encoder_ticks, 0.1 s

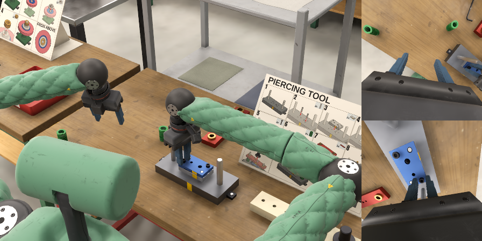R joints 90 15 -84 104 -89 96 -166, 656 150 75, 0 0 -100, -97 26 0, 21. L joints 105 75 -87 131 -92 95 70, 603 383 182, 29 8 -95, 26 -97 0, 68. Torso joints 547. Camera -406 -551 1149, 67 45 -59, 52 -85 -4
3069,2223,1092,3237,1032,3136,159,21,3244,2900,1061,3539,996,3131,2847,68,547

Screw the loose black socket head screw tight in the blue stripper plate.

3069,2223,1092,3237,1032,3137,181,21,3244,2900,1061,3539,996,3131,2847,68,547
